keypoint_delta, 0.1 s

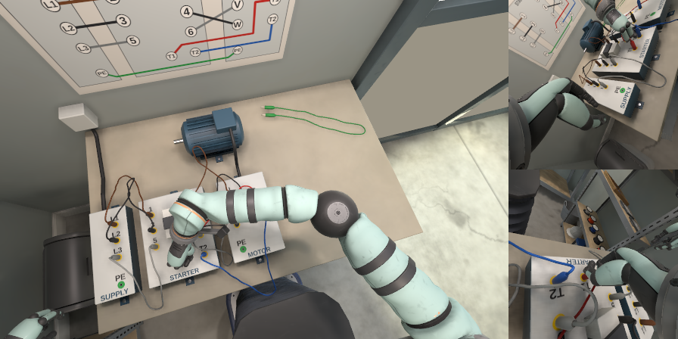R -140 696 1, -1 100 0, -52 -1 -85, 0, tips 30 55 86, 18 36 54, 4 35 56. L -372 604 -135, 0 100 0, -23 0 -97, 10, tips 13 -23 104, 13 -55 106, 6 -37 62. Base. Camera 781, 6 94 33, 100 -6 0

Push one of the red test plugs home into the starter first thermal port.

R501470499501501501501501501t500501500i499500500m500500499 L501499499501501504499501495t500500500i500500500m500500500 B500500500
